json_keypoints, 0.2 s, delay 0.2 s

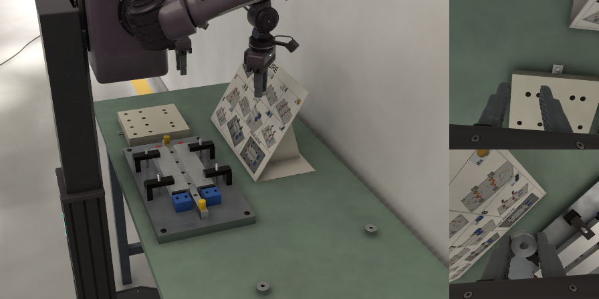R 403 -35 265, 0 0 -100, -65 -76 0, 29. L 300 412 167, 0 0 -100, 0 -100 0, 36. Base. Camera -199 -1433 963, 29 81 -50, 94 -33 0
{"right": {"points": [402.6, -34.9, 384.8, 418.6, -16.8, 264.7, 386.6, -53.7, 264.8]}, "left": {"points": [299.8, 411.9, 286.6, 300.3, 383.7, 166.7, 300.3, 439.5, 166.6]}, "base": [0.0, 0.0, 0.000]}

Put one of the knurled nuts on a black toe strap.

{"right": {"points": [337.3, 7.8, 324.6, 340.8, 16.7, 204.6, 333.8, -2.0, 204.7]}, "left": {"points": [299.8, 411.7, 286.6, 300.5, 383.5, 166.7, 300.5, 439.3, 166.5]}, "base": [-0.1, -0.1, 0.000]}
